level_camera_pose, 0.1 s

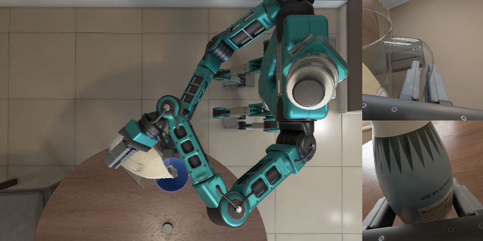R -39 1130 -165, -19 35 -92, -98 0 20, 83. L -179 779 -97, -73 14 -67, -41 -87 26, 14. Camera 1249, 0 100 1, 100 0 0
R490783209481535408402500520083 L455695226427514433459413526014

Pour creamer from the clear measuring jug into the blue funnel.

R490782209481535408402500520078 L456694226427514433460412525000
